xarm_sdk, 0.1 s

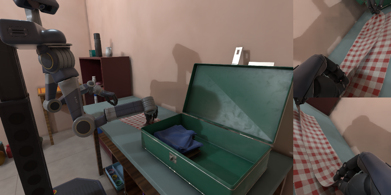R 510 -253 52, 22 26 -94, 60 73 34, 0, tips 16 47 121, 26 53 125, 4 54 125, -13 47 122, -28 50 109. L 448 136 55, 26 -22 -94, -73 60 -34, 0, tips 15 -51 120, 22 -55 125, 4 -52 124, -13 -49 121, -28 -51 109. Base. Camera 5 -975 450, 54 79 -28, 82 -57 -3
right.set_servo_cartesian([510.4, -252.6, 52.5, 159.9, 0.2, 140.6])
right.set_gripper_position(0)
right.move_thumb(15.6, 47.1, 121.5)
right.move_index(26.3, 52.9, 125.4)
right.move_middle(4.0, 53.7, 125.1)
right.move_ring(-12.8, 47.3, 121.9)
right.move_little(-27.9, 50.1, 109.5)
left.set_servo_cartesian([448.4, 135.9, 55.0, -160.0, -0.1, -129.4])
left.set_gripper_position(0)
left.move_thumb(14.9, -51.0, 120.1)
left.move_index(22.0, -54.8, 125.0)
left.move_middle(3.8, -52.4, 124.4)
left.move_ring(-12.6, -49.1, 121.4)
left.move_little(-27.9, -50.6, 108.9)
base.move(0.0, 0.0, 0.0)

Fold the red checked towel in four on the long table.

right.set_servo_cartesian([502.7, -254.1, 47.7, 160.0, 0.2, 140.6])
right.move_thumb(18.4, 67.1, 110.8)
right.move_index(20.2, 37.9, 118.6)
right.move_middle(4.7, 46.0, 121.3)
right.move_little(-27.8, 50.1, 109.5)
left.set_servo_cartesian([440.3, 135.0, 49.2, -160.0, -0.1, -129.4])
left.set_gripper_position(3)
left.move_thumb(18.3, -66.7, 111.8)
left.move_index(20.0, -40.0, 118.5)
left.move_middle(4.5, -46.0, 121.2)
left.move_ring(-12.6, -49.0, 121.4)
left.move_little(-27.8, -50.6, 108.9)
base.move(0.0, -0.1, 0.0)
